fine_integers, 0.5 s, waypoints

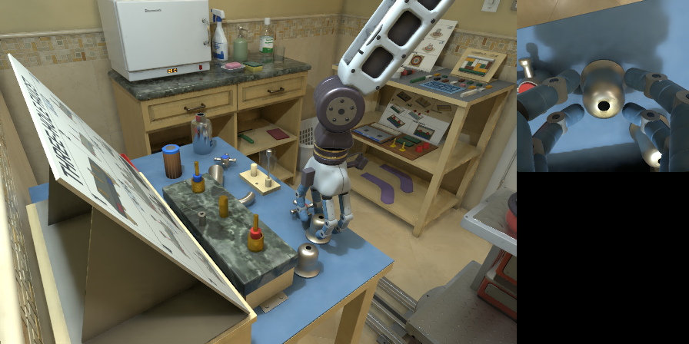R 641 -291 38, -1 1 -100, 17 99 0, 38, tips 18 -27 146, 18 27 147, -18 27 146, -18 -27 146. Base. Camera 1054 41 467, -52 -68 -52, -81 59 3
64076,-29083,3808,-2639,-31230,-88,3783,1842,-2702,14640,1842,2681,14674,-1842,2676,14640,-1842,-2685,14640,0,0,0

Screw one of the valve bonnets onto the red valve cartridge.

64074,-29080,3824,-2640,-31230,-88,1315,1842,-1544,14641,1842,1465,14684,-1842,1579,14649,-1842,-1588,14649,0,21,0
